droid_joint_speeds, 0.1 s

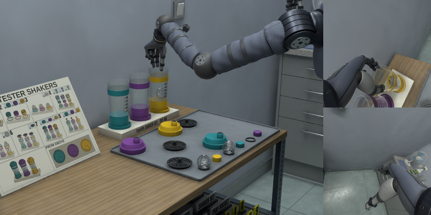R joints 100 19 -71 88 -116 98 -116, 589 -31 449, 0 0 -100, 100 0 0, 96, tips 15 -12 123, 21 106 124, 4 106 125, -13 107 122, -28 104 102. L joints 44 48 -5 67 44 -76 -4, 622 558 228, 0 0 -100, -98 -17 0, 51, tips 14 -14 124, 24 -80 126, 6 -80 125, -10 -41 59, -22 -40 54. Torso joints 780. Base. Camera -1439 1007 738, 93 -21 -31, -22 -98 0

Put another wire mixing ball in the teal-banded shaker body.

[0.00, 0.00, 0.00, 0.00, 0.00, 0.00, 0.00, 0.00, 0.000, 0.000, 0.000, 0.000, 0.000, 0.000, 0.000, 0.000, 0.000, 0.000, 0.000, 0.000, 0.000, 0.000, 0.000, 0.00, 0.00, 0.00, 0.00, 0.00, 0.00, 0.00, 0.47, 0.005, 0.012, 0.000, 0.000, 0.000, 0.000, 0.000, 0.000, 0.000, 0.000, 0.000, 0.000, 0.000, 0.000, 0.000, 0.000, 0.000, 0.000, 0.00]
